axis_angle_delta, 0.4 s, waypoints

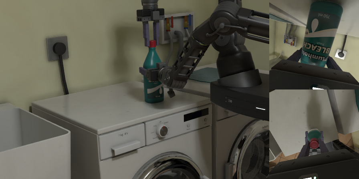R 189 -517 1108, 1 0 -100, -100 7 -1, 34. L 184 -533 993, -28 -96 0, 96 -28 0, 83. Camera 1299 981 1355, -54 -81 -23, -82 57 -5

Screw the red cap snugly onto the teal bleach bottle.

right position: 0.0 0.0 -0.5; rotation: 0.01 0.01 -1.00 25.7; gripper: 3.0
left position: 0.0 0.1 0.0; rotation: 0.83 -0.49 0.27 0.3; gripper: 7.8
